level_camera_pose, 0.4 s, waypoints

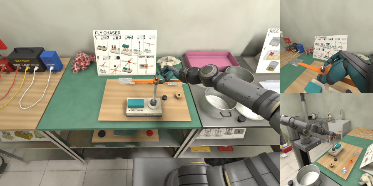R 80 440 447, -79 61 -7, -10 0 100, 20, tips 14 16 104, 13 60 105, 5 38 53. Base. Head 1 50. Camera 698, 0 77 64, 100 0 0
R520610362421561493490500600020t500500500i500500500m500500500 B500500500 E500500

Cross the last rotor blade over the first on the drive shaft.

R523603362421561493491500600031t500493500i500509500m500500505
